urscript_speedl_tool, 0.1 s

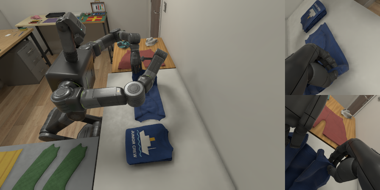R 70 581 823, -1 99 11, -7 -11 99, 2, tips 15 41 122, 21 58 124, 4 59 124, -12 54 122, -28 57 110. L -73 580 814, 0 99 11, -7 -11 99, 2, tips 15 -41 122, 21 -58 125, 4 -58 124, -12 -54 122, -28 -56 109. Base. Camera 709, -1 72 70, 100 2 0

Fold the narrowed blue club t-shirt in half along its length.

speedl(in_tool([-0.003, -0.073, -0.073, -0.10, 0.02, 0.00]), a=5) # right
rq_move(255) # right
set_thumb([0.000, 0.000, 0.000]) # right
set_index([0.000, 0.000, 0.000]) # right
set_middle([0.000, 0.000, 0.000]) # right
set_ring([0.000, 0.000, 0.000]) # right
set_little([0.000, 0.000, 0.000]) # right
speedl(in_tool([-0.002, -0.068, -0.076, -0.14, 0.01, 0.01]), a=5) # left
rq_move(255) # left
set_thumb([0.000, 0.000, 0.000]) # left
set_index([0.000, 0.000, 0.000]) # left
set_middle([0.000, 0.000, 0.000]) # left
set_ring([0.000, 0.000, 0.000]) # left
set_little([0.000, 0.000, 0.000]) # left
set_base([0.000, 0.000, 0.00])
